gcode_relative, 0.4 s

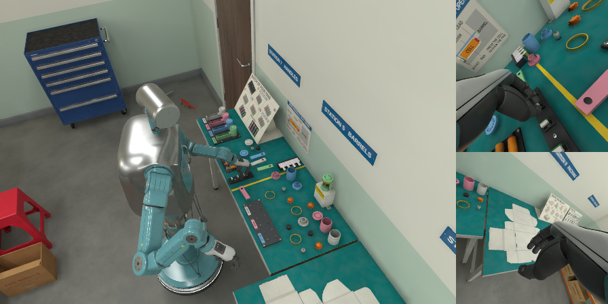R 287 -521 330, 1 0 -100, 91 -42 1, 38, tips 15 20 125, 21 73 125, 4 73 125. L 428 164 36, 1 0 -100, -98 -22 -1, 3, tips 15 -37 124, 21 -56 125, 4 -55 125. Base. Camera 324 -1121 1536, 1 70 -71, 99 -9 -7

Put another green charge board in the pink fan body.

T2 G91 G1 X-4.1 Y11.4 Z23.8 A0.0 B0.0 C0.0 S0.0
